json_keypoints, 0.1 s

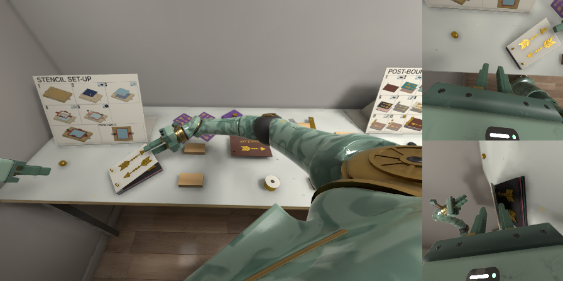R 576 -59 70, 16 96 -24, 2 -25 -97, 27. L 583 222 170, 34 -33 -88, -70 -71 0, 19. Base. Head -34 47. Camera 127 -45 537, 56 -38 -73, -57 -83 0
{"right": {"points": [557.0, -173.5, 99.0, 575.3, -52.7, 93.0, 576.5, -64.4, 47.2]}, "left": {"points": [542.3, 261.2, 275.8, 569.6, 207.6, 170.1, 597.0, 235.6, 170.3]}, "base": [0.0, 0.0, 0.000], "head": [-0.600, 0.823]}

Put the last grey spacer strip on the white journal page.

{"right": {"points": [557.1, -172.6, 99.0, 574.5, -50.5, 97.8, 576.0, -64.7, 42.3]}, "left": {"points": [542.2, 261.2, 275.9, 569.5, 207.6, 170.2, 596.9, 235.6, 170.4]}, "base": [0.0, 0.1, 0.000]}
